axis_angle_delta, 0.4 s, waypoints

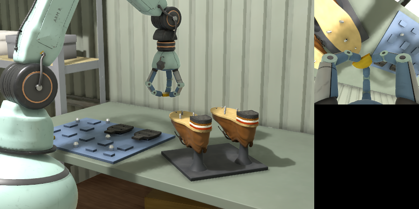R 416 -117 980, 0 1 -100, 9 100 1, 29, tips 0 -24 132, 19 10 132, -20 11 132. Base. Camera -780 -982 1295, 78 59 -23, 60 -80 -1

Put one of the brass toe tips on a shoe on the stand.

position: 1.4 -3.4 -1.8; rotation: -0.67 -0.14 -0.73 0.8; gripper: 1.4; thumb: 0.0 0.3 -0.2; index: -0.4 -0.2 -0.2; middle: 0.5 -0.6 -0.3
